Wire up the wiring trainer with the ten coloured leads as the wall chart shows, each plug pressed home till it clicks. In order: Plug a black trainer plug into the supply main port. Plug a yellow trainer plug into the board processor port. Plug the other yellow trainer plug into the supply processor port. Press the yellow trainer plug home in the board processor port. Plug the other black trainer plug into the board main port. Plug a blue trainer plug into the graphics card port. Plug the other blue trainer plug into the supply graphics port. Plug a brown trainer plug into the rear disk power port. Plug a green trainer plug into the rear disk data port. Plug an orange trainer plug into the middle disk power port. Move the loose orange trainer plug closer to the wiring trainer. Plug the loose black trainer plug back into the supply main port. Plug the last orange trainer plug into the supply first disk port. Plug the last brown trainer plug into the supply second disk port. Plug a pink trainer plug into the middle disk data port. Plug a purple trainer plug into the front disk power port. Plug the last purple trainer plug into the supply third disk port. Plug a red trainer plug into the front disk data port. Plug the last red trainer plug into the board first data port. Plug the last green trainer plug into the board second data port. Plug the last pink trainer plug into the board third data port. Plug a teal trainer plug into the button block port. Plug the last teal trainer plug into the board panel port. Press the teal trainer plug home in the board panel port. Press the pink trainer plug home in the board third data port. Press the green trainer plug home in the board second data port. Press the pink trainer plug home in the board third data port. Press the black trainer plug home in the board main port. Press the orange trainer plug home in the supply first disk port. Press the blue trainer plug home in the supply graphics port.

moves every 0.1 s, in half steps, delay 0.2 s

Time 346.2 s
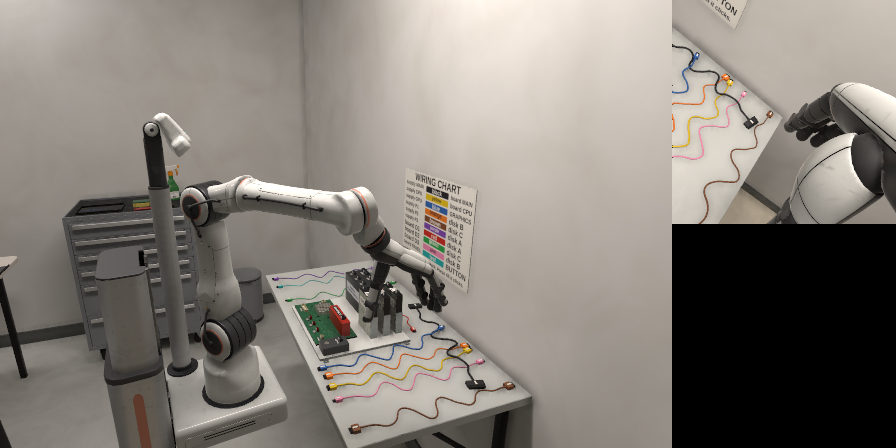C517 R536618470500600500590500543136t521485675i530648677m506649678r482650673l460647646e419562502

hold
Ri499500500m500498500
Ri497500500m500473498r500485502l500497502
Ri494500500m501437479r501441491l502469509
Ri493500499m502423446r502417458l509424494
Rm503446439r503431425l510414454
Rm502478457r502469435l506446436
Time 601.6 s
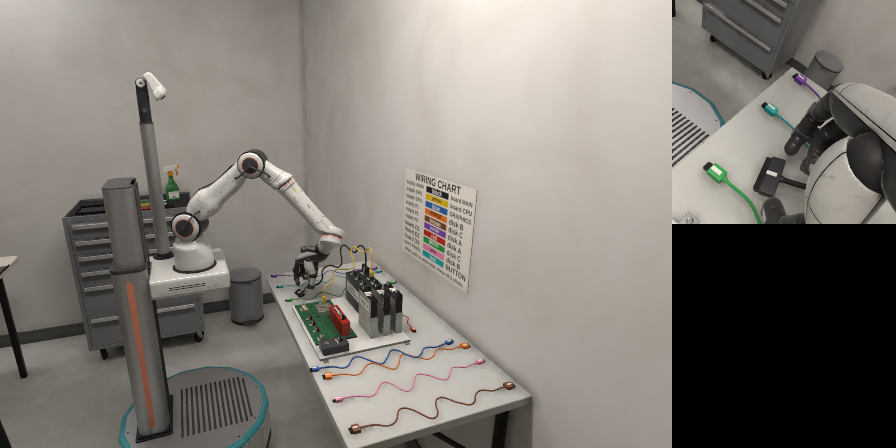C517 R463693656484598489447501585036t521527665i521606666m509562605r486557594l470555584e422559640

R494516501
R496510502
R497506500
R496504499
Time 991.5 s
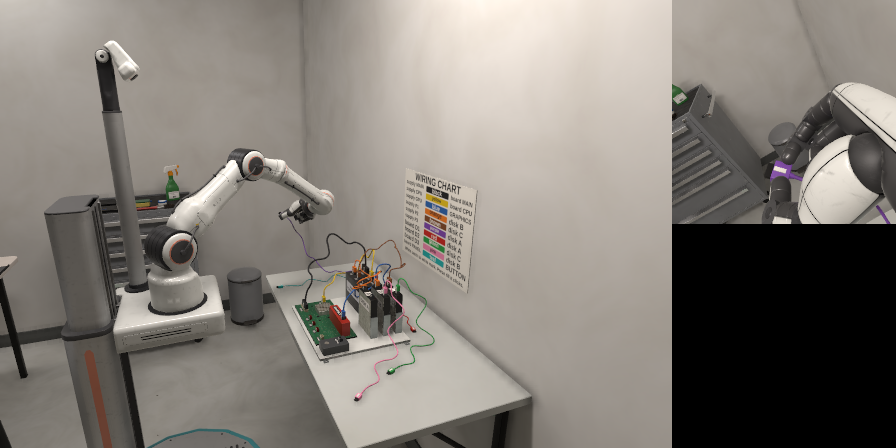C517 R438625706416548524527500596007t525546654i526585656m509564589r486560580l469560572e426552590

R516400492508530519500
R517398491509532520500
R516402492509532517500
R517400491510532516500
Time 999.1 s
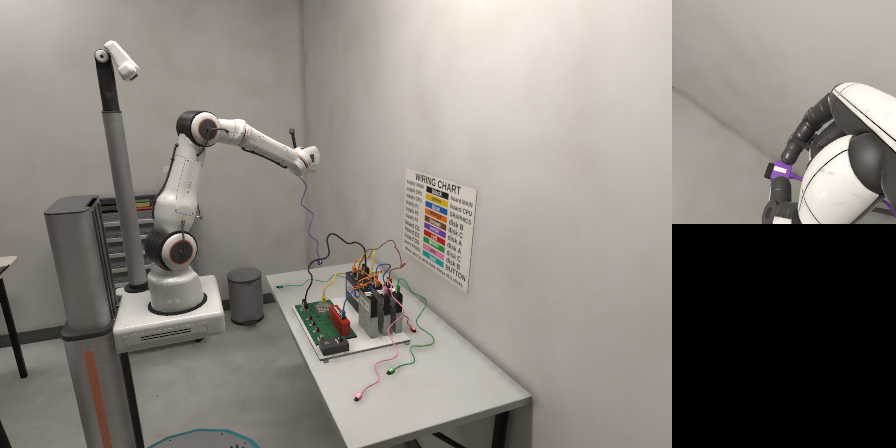C517 R454557704442510581581501559007t525546654i526585656m509564589r486560580l469560572e400521560

hold
hold
hold
hold
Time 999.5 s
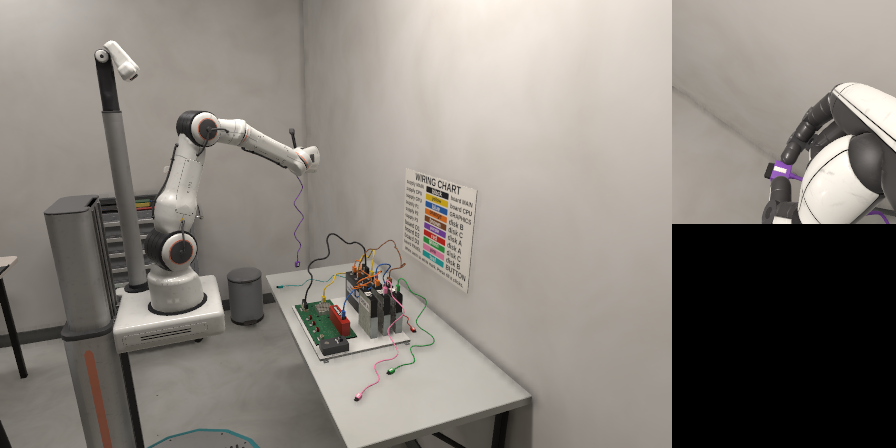C517 R454557704442510581581501559007t525546654i526585656m509564589r486560580l469560572e400521560

hold
hold
hold
hold
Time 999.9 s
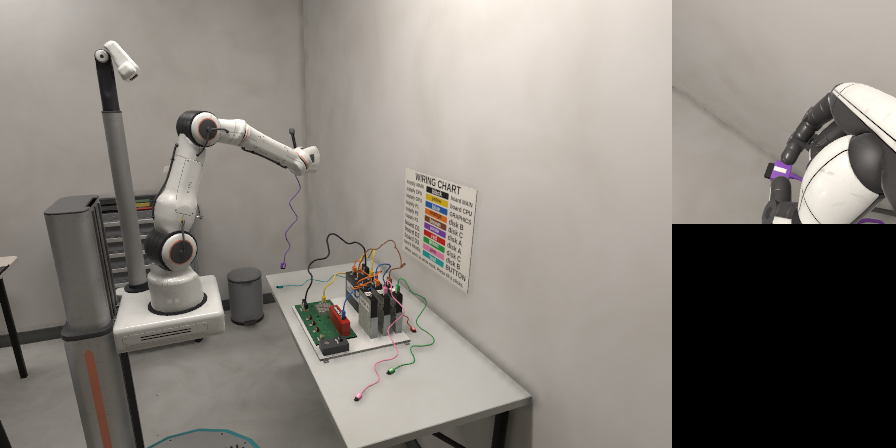C517 R454557704442510581581501559007t525546654i526585656m509564589r486560580l469560572e400521560

hold
hold
hold
hold
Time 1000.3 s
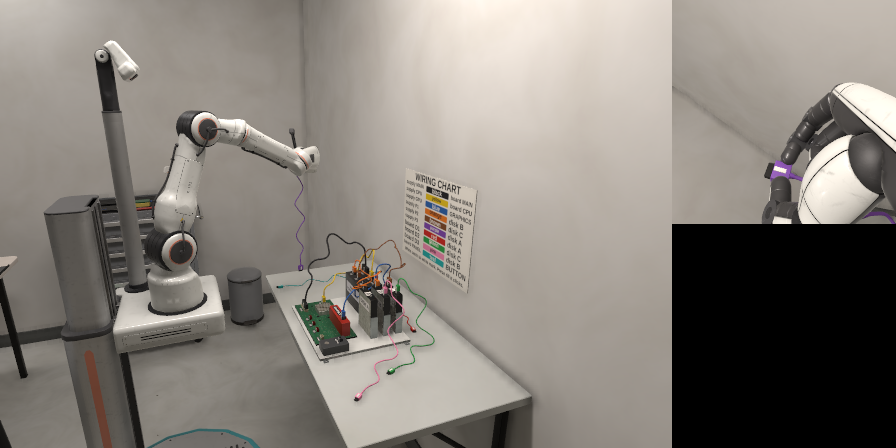C517 R454557704442510581581501559007t525546654i526585656m509564589r486560580l469560572e400521560

hold
hold
hold
hold
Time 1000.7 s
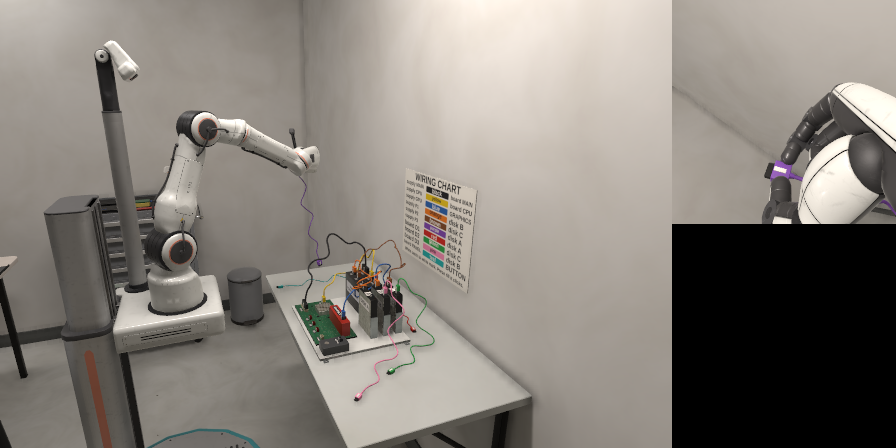C517 R454557704442510581581501559007t525546654i526585656m509564589r486560580l469560572e400521560

hold
hold
hold
hold
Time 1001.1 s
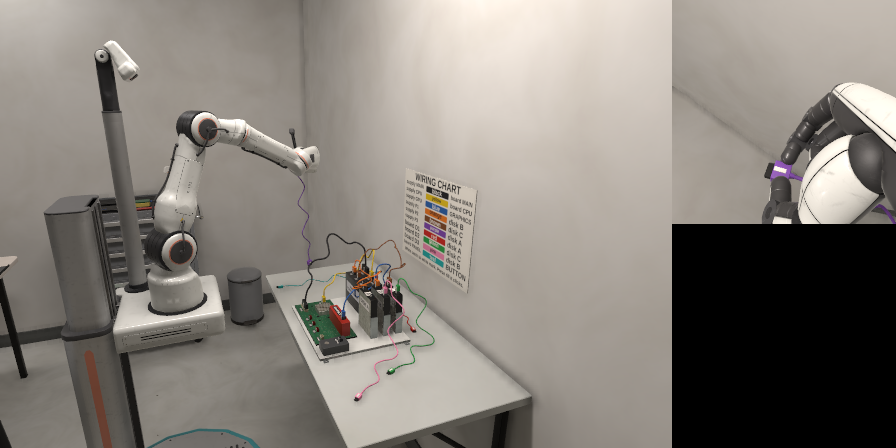C517 R454557704442510581581501559007t525546654i526585656m509564589r486560580l469560572e400521560

hold
hold
hold
hold
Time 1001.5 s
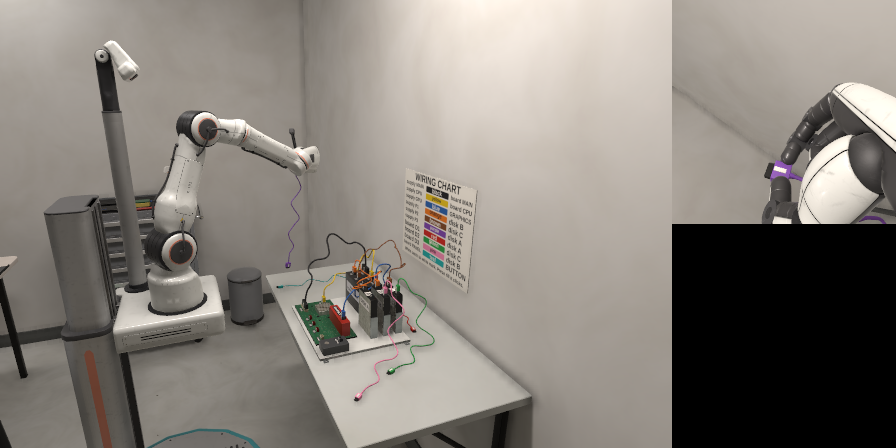C517 R454557704442510581581501559007t525546654i526585656m509564589r486560580l469560572e400521560

hold
hold
hold
hold
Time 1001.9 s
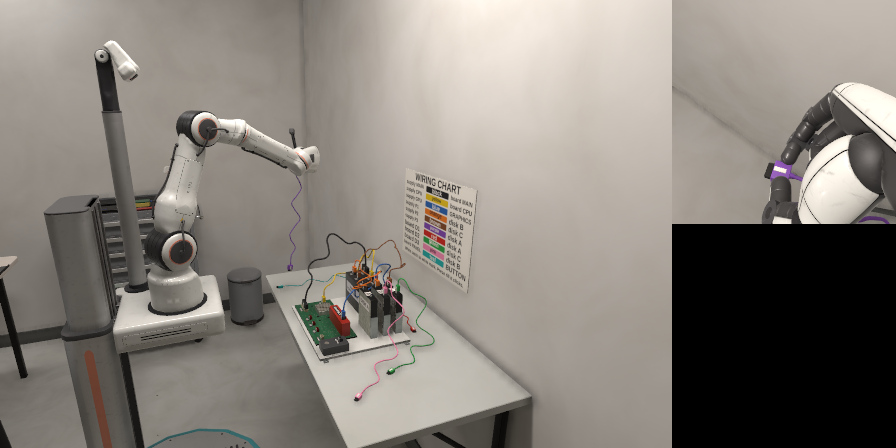C517 R454557704442510581581501559007t525546654i526585656m509564589r486560580l469560572e400521560

hold
hold
hold
hold
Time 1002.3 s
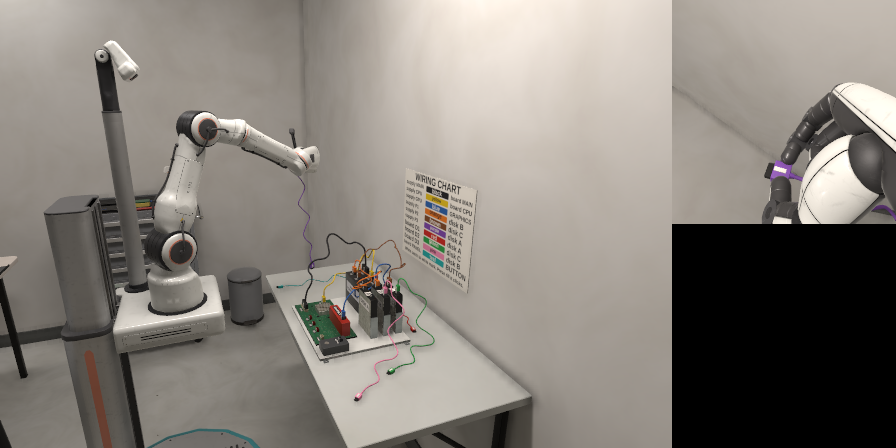C517 R454557704442510581581501559007t525546654i526585656m509564589r486560580l469560572e400521560

hold
hold
hold
hold
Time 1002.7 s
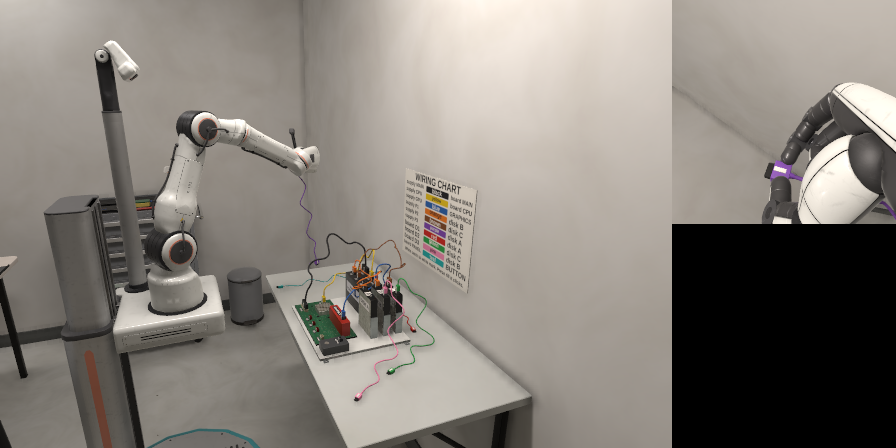C517 R454557704442510581581501559007t525546654i526585656m509564589r486560580l469560572e400521560

hold
hold
hold
hold
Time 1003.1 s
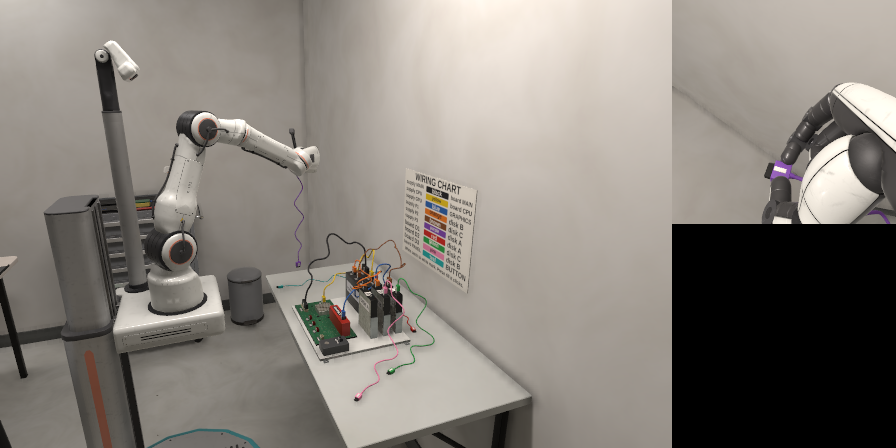C517 R454557704442510581581501559007t525546654i526585656m509564589r486560580l469560572e400521560

hold
hold
hold
R502488494502502501500
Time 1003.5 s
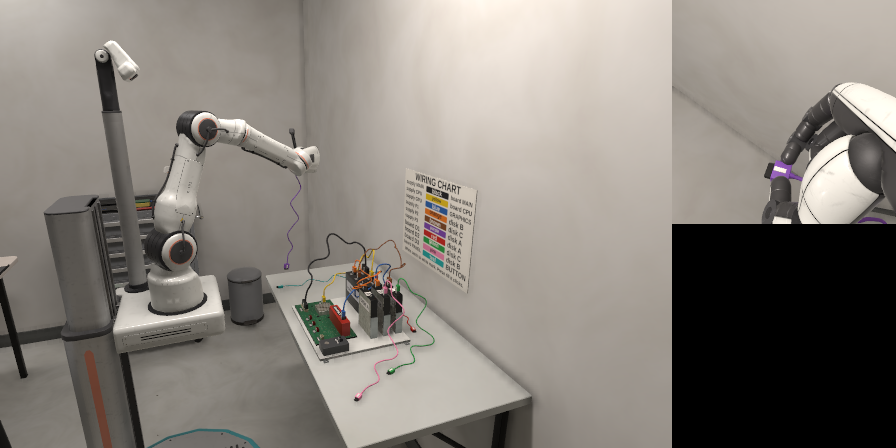C517 R454557704442510581581501559007t525546654i526585656m509564589r486560580l469560572e400521560

R505478491502504501500
R506470489502506501500
R508466486502506501500
R510460485502506501500
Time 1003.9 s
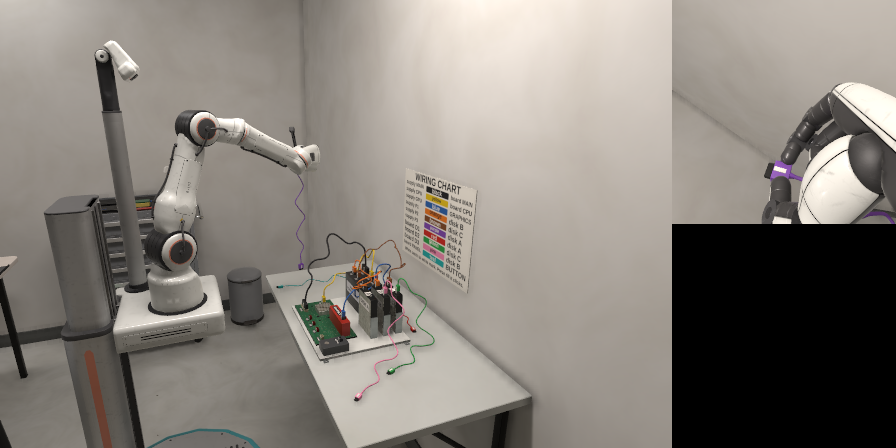C517 R455555703443509582582501557007t525546654i526585656m509564589r486560580l469560572e399520559

R512452482503508502500
R515444478504510501500
R517440475504512501500
R521432471504514501500
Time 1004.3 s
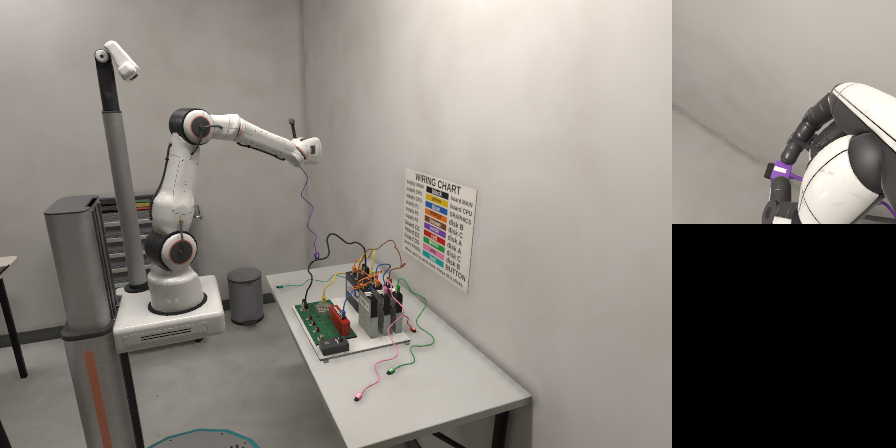C517 R458546700448507585585502552007t525546654i526585656m509564589r486560580l469560572e397519555

R523428465503514502500
R528424456502516501500
R534424448501516498500
R537426437501516498500
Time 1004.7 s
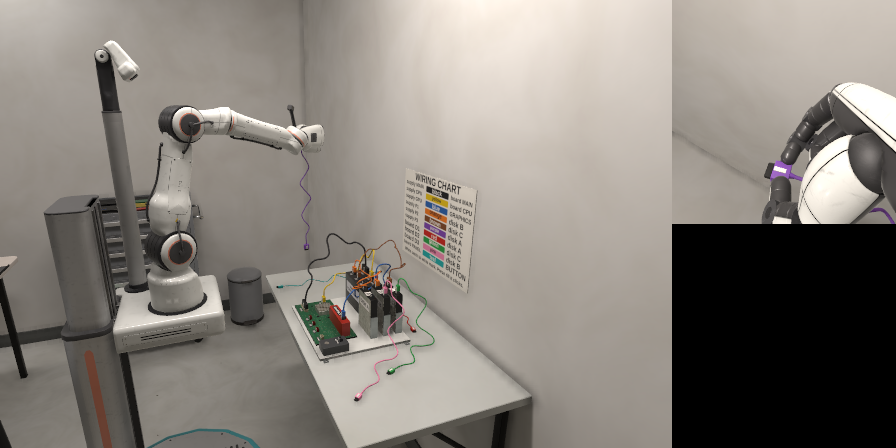C517 R463533695455504589589502545007t525546654i526585656m509564589r486560580l469560572e392517549

R539434429501516498500
R541442420500516500500t501516493i503483491r500501499
R542452416500516500500
R542458411500516500500
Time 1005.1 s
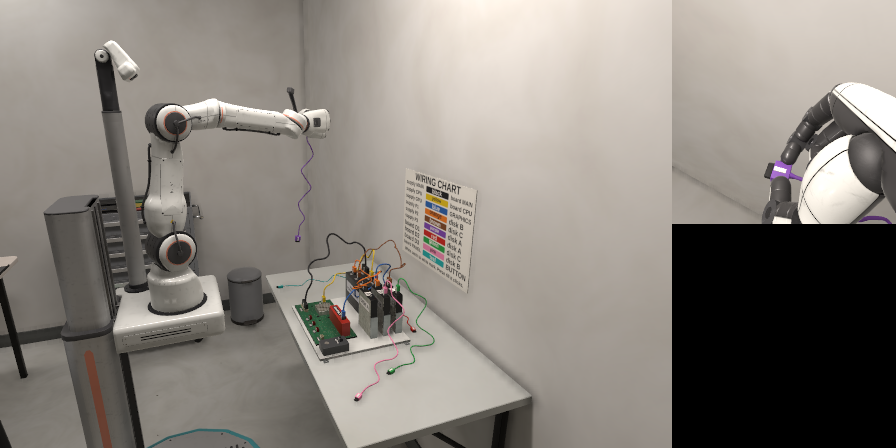C517 R473517681468504595595501532007t525546654i526585656m509564589r486560580l469560572e386515542

R542464408500516500500
R540470404500514500500
R537476405500512500500
R539480403500512500500
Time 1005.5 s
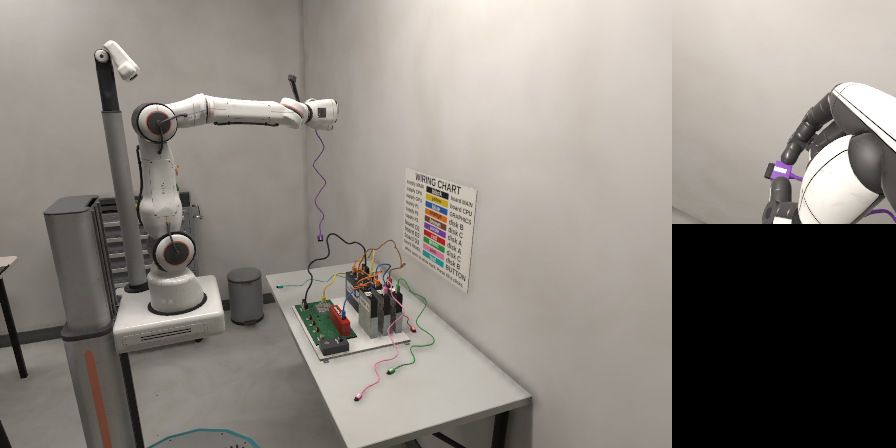C517 R482509665478504598598501522007t525546654i525585656m509564589r486561579l469560572e379515536

R536482403498512499500
R534484402500512497500
R534486399501512498500
R532492398500512500500
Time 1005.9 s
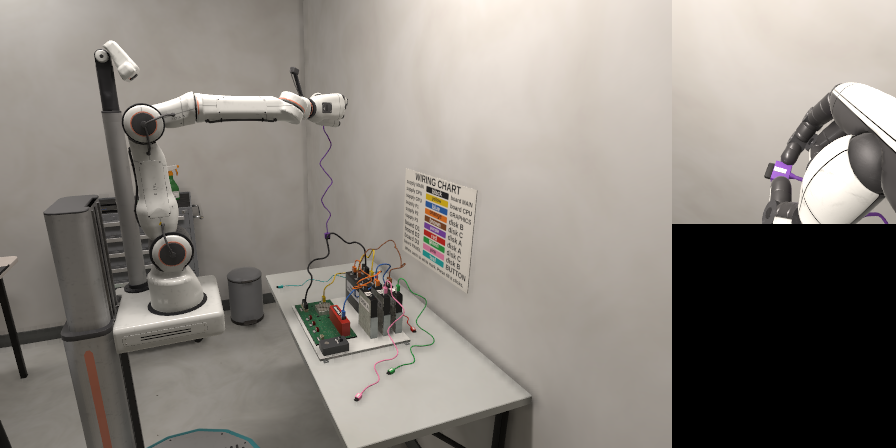C517 R492504642489504599599501511007t525546654i525585656m509564589r486561579l469560572e372515533

R528494400500510500500
R525496397500510500500
R524500396500510500500
R521504397500510500500
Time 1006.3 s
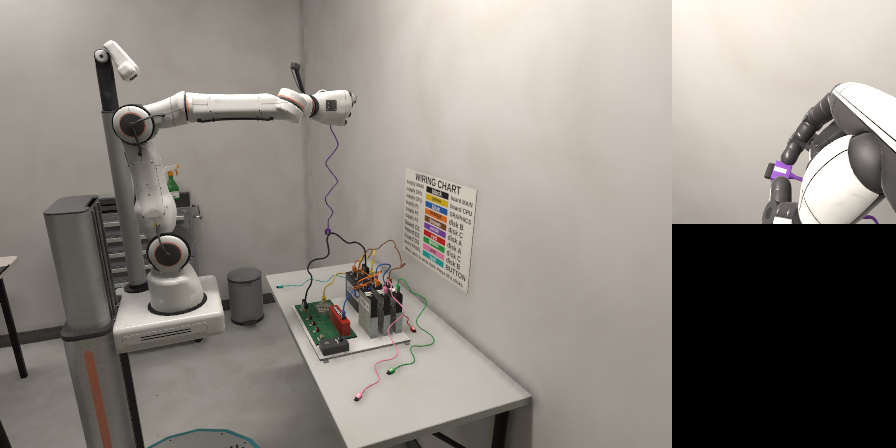C517 R499502620498504600600500502007t525546654i525585656m509564589r486561579l469560572e368516533

R518508397500510500500
R515512397500510500500
R514516396500510500500
R510522398500510500500
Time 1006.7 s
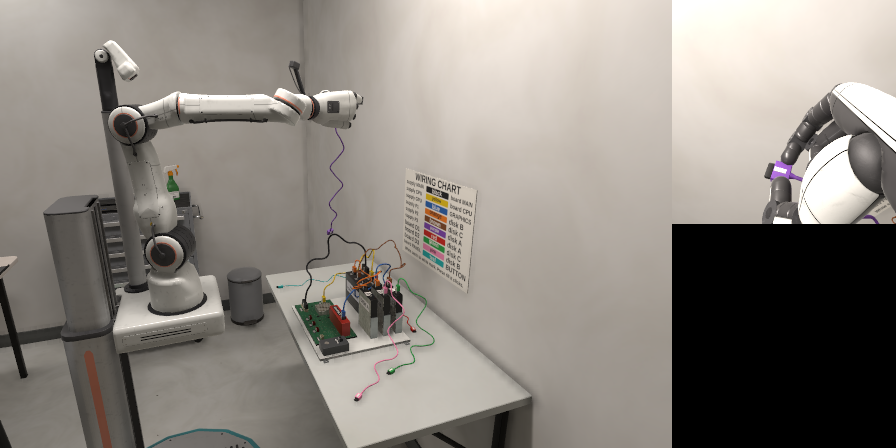C517 R504503598506504600600501494007t525546654i525585656m509564589r486561579l469560572e365516536

R506526400498512499500
R503530400498512499500
R500534403497512500500
R499542405496512502500
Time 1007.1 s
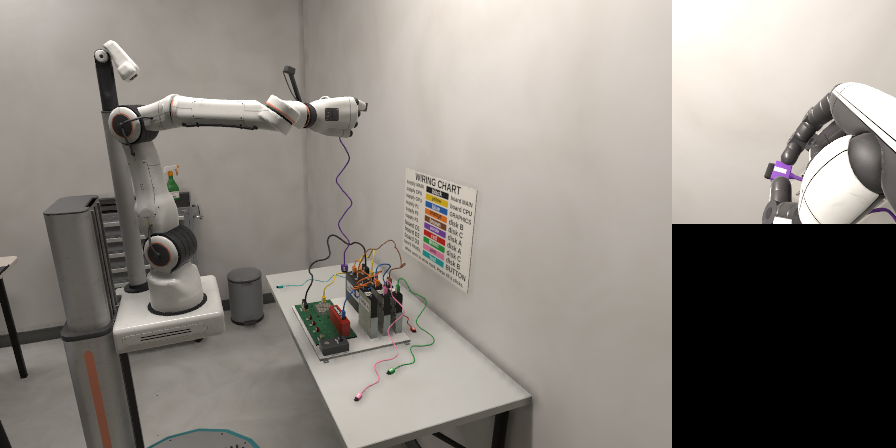C517 R507508576515504599599500485007t524546654i525585656m509564589r486561579l469560572e364516539

R496548405494512501500
R495554409494512501500
R495560417494510501500
R493568425494508501500
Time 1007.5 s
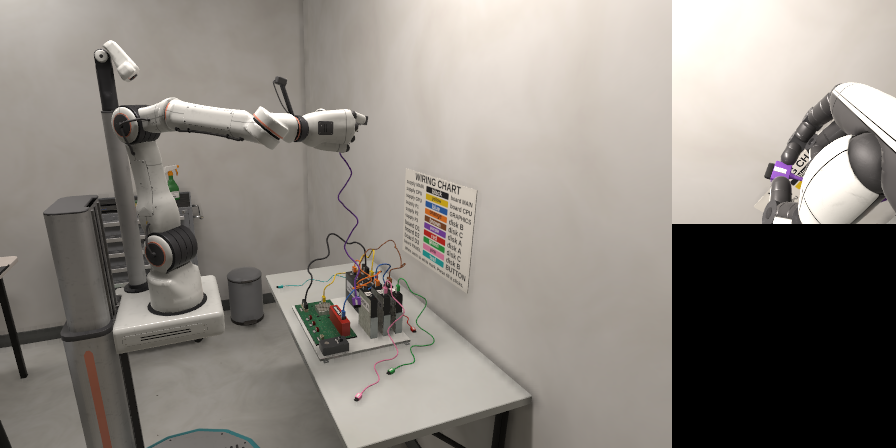C517 R507516557524507597597501476007t524546654i525585656m509564589r486561579l469560572e364516542

R492574430494508501500
R492580440494508501500
R493584448495506503500
R492582458495506503500
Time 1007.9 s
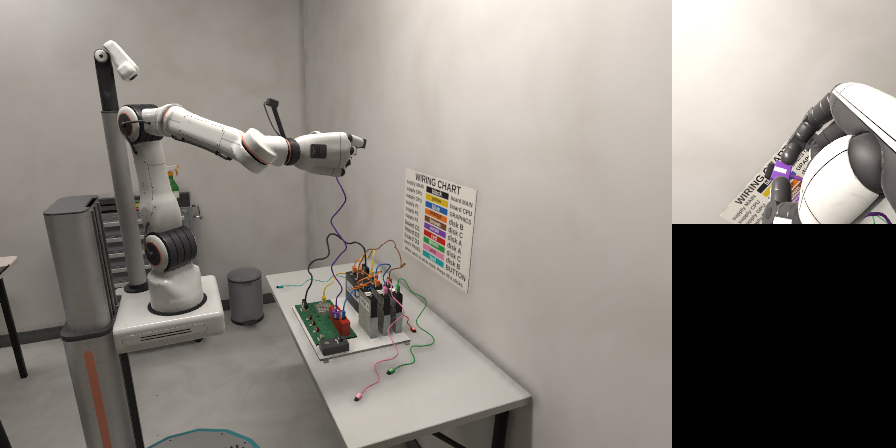C517 R506533539532512594595500467007t524546654i525585656m509564589r486561579l469560572e367516543

R493576467493504502500
R493570474493504502500
R495566478493504502500
R494558482493502502500
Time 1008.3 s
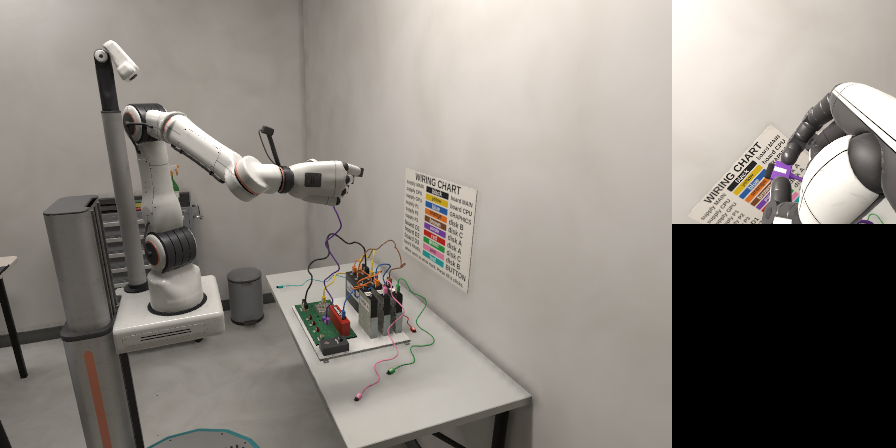C517 R505550530536516592593500463007t524546654i525585656m509564589r486561579l469560572e371515542

R494550485495502503500
R496544486495502503500
R497536490
R498528493496500502500
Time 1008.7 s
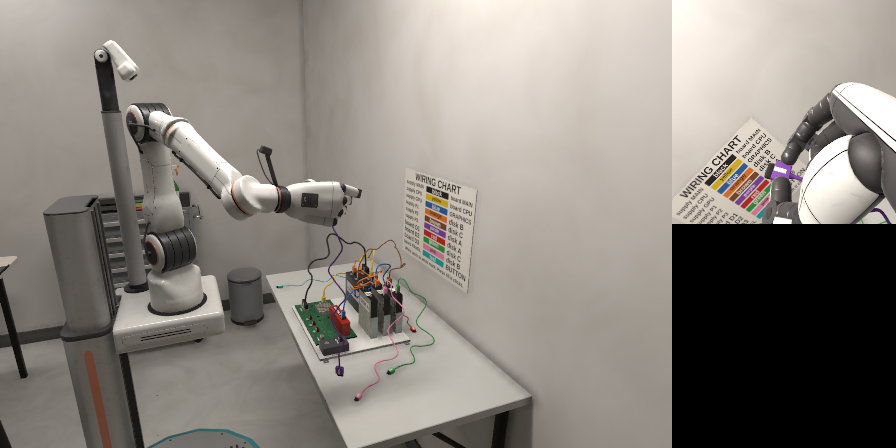C517 R503562526538520590592500461007t524546654i525585656m509564589r486561579l469560572e374515540

R497522495
hold
R498504499
hold
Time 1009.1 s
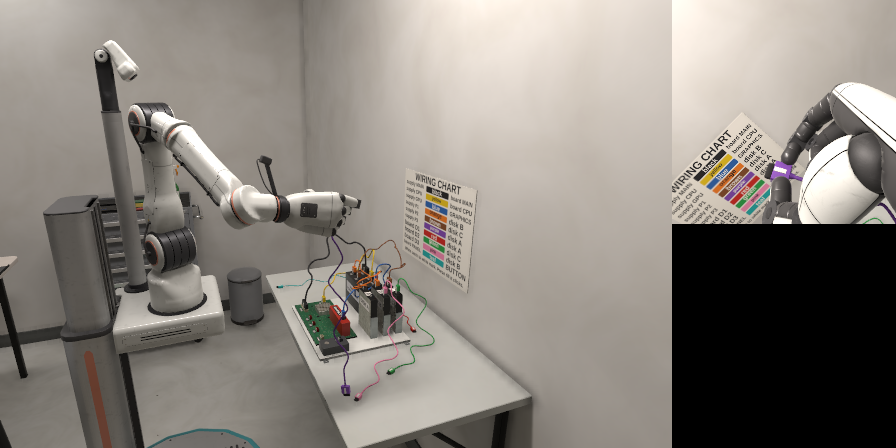C517 R503568524538523590592500461007t524546654i525585656m509564589r486561579l469560572e376515538

hold
R500498500
hold
hold
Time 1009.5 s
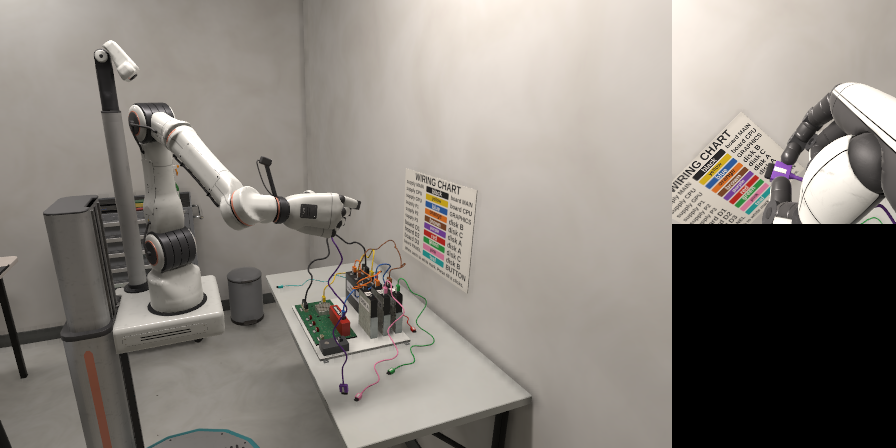C517 R503568524538523590592500461007t524546654i525585656m509564589r486561579l469560572e376515538

R500500503
hold
hold
hold
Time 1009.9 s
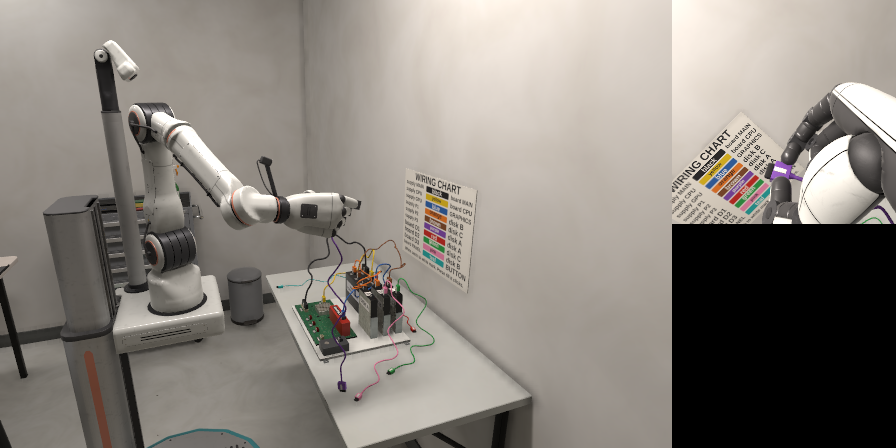C517 R503568524538523590592500461007t524546654i525585656m509564589r486561579l469560572e376515538

hold
hold
hold
hold
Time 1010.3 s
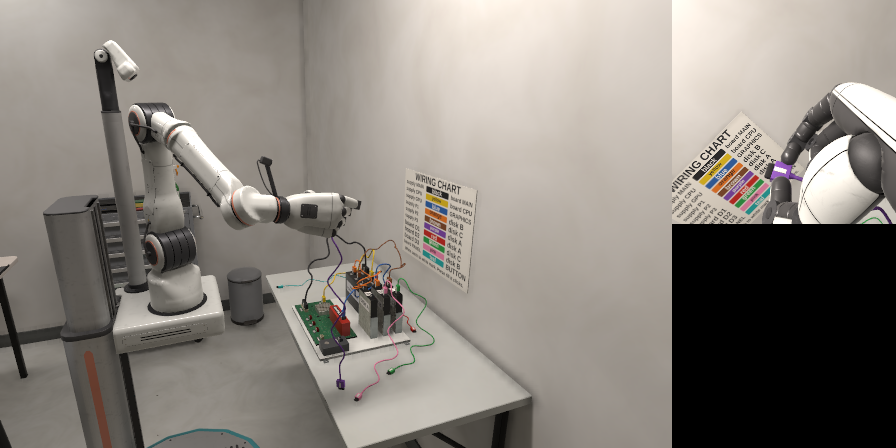C517 R503568524538523590592500461007t524546654i525585656m509564589r486561579l469560572e376515538

hold
hold
hold
hold
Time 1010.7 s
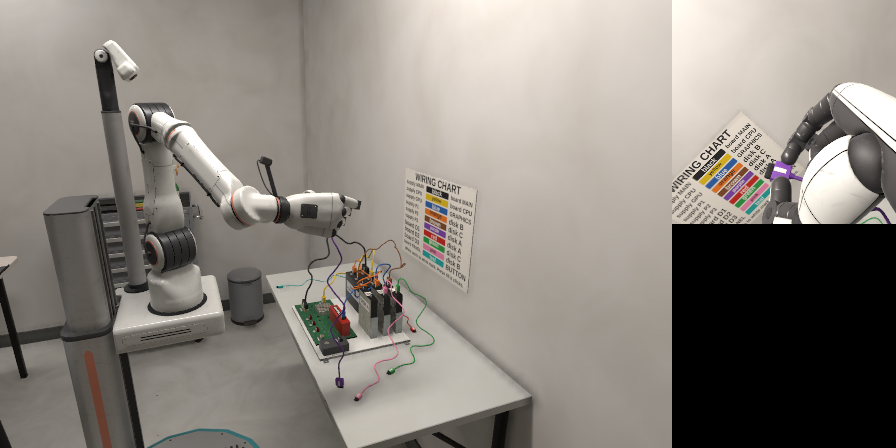C517 R503568524538523590592500461007t524546654i525585656m509564589r486561579l469560572e376515538

hold
hold
hold
hold
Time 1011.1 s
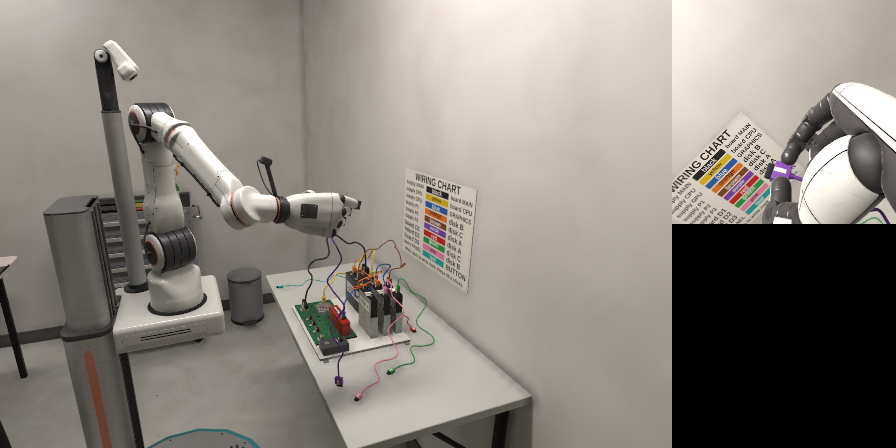C517 R503568524538523590592500461007t524546654i525585656m509564589r486561579l469560572e376515538

hold
hold
hold
hold
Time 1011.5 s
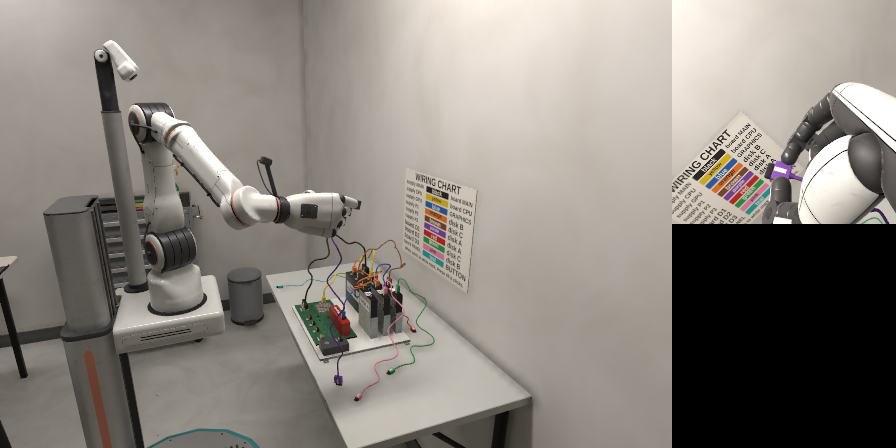C517 R503568524538523590592500461007t524546654i525585656m509564589r486561579l469560572e376515538

hold
hold
hold
hold
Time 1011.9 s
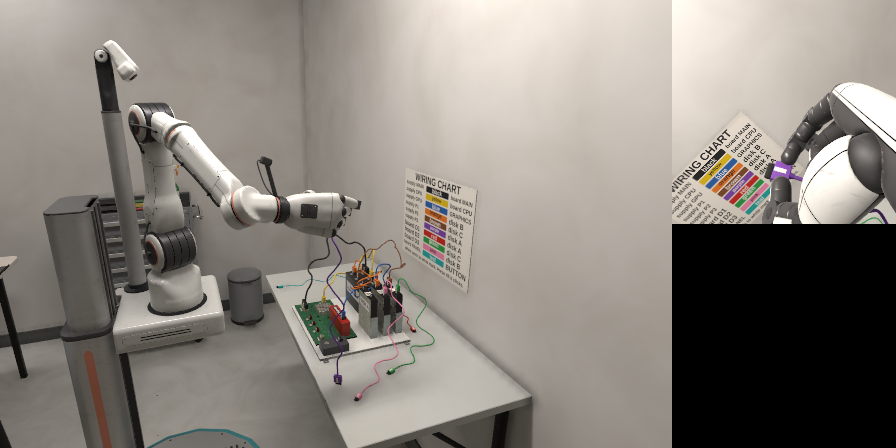C517 R503568524538523590592500461007t524546654i525585656m509564589r486561579l469560572e376515538

hold
hold
hold
hold
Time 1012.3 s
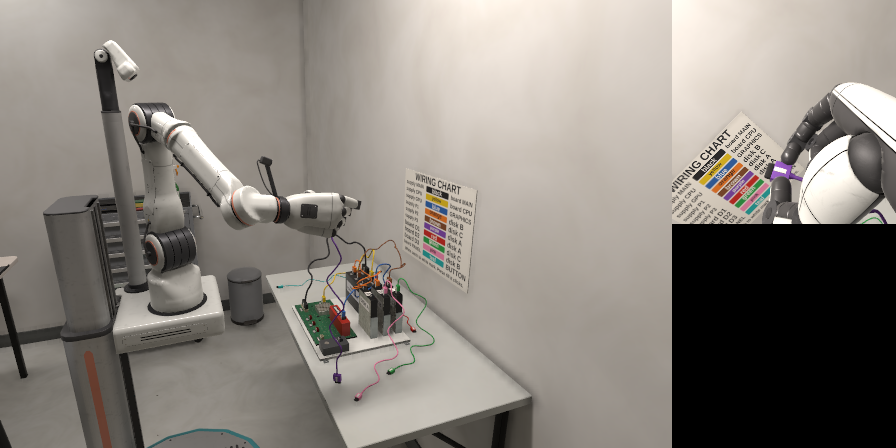C517 R503568524538523590592500461007t524546654i525585656m509564589r486561579l469560572e376515538

hold
hold
hold
hold
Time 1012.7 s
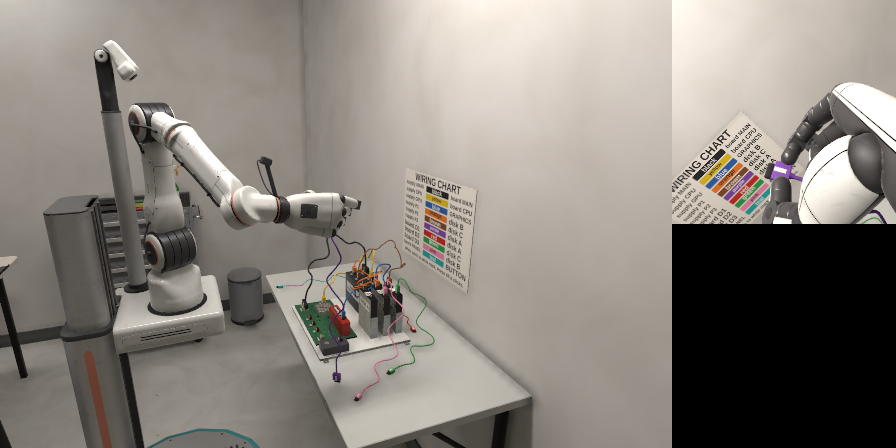C517 R503568524538523590592500461007t524546654i525585656m509564589r486561579l469560572e376515538

hold
hold
hold
hold
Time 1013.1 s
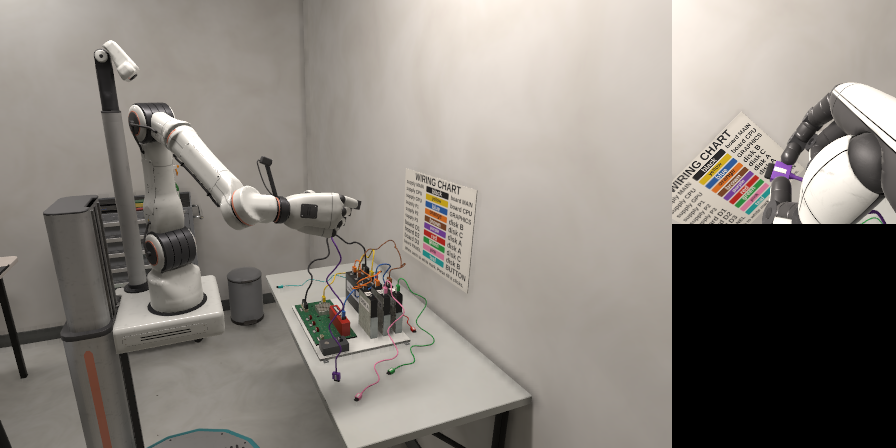C517 R503568524538523590592500461007t524546654i525585656m509564589r486561579l469560572e376515538

hold
hold
hold
hold
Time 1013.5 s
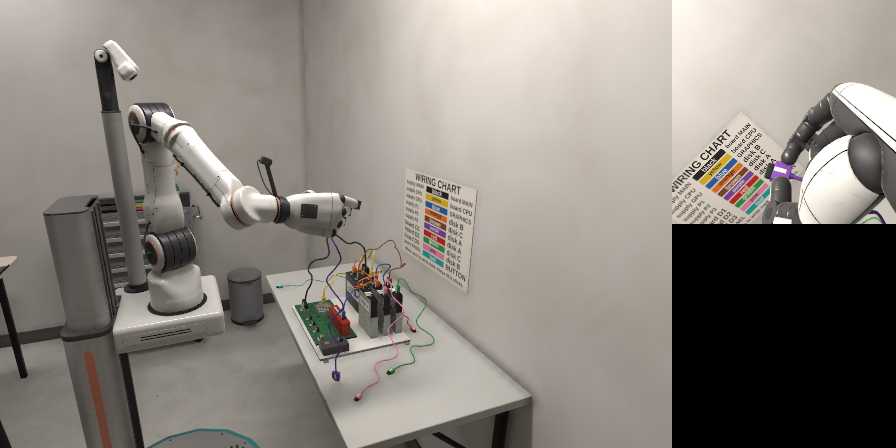C517 R503568524538523590592500461007t524546654i525585656m509564589r486561579l469560572e376515538

hold
hold
hold
hold
